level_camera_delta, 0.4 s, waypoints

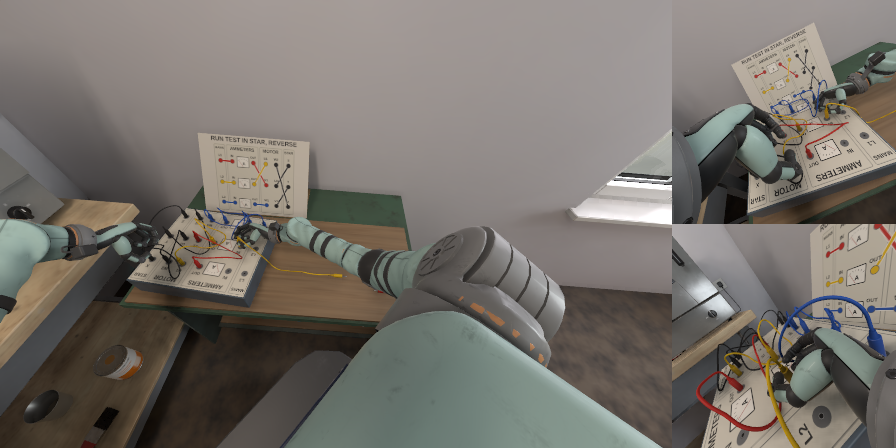R -285 584 419, -79 23 -57, -57 8 82, 8, tips 14 25 91, 15 54 92, 5 36 62. L -402 459 298, 38 93 1, 4 0 -100, 11, tips 14 -22 90, 14 -57 92, 6 -36 62. Base. Head -46 46. Camera 698, 4 75 66, 100 -5 0

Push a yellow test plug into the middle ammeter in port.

R501496501500500500499t501500500i499500500m500501500 L500500500500500500499t500500500i500500500m500500500 B500500500 E500500
